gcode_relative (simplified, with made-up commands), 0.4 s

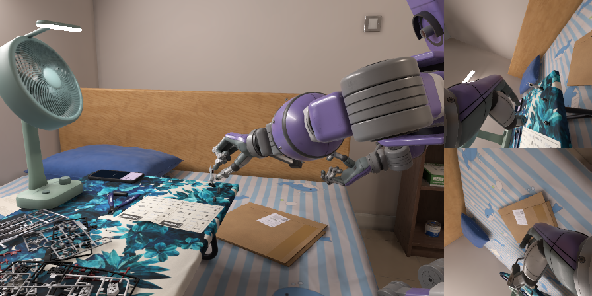R 483 52 246, 63 73 25, 29 7 -95, 23, tips 17 21 107, 17 73 108, 6 43 74, -10 40 66. L 452 464 300, 47 47 -75, -88 29 -37, 12, tips 15 -28 124, 15 -66 125, 6 -43 74, -10 -40 66. Camera -267 903 563, 82 -51 -24, -53 -85 1

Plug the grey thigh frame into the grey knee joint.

T2 G91 G1 X-2.1 Y-20.1 Z-3.7 A-5.5 B15.5 C9.0 S12.9
